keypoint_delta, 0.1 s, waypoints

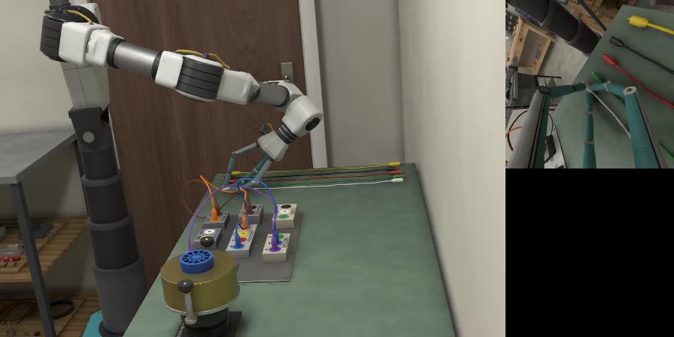R -131 649 1825, -77 64 2, 64 77 -2, 10, tips 0 -15 200, 9 3 198, -8 4 198. Base. Camera 664, -3 31 95, 99 11 0

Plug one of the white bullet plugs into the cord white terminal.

R499482500507508500495492500t500500500i490499496m509499497 B500500500
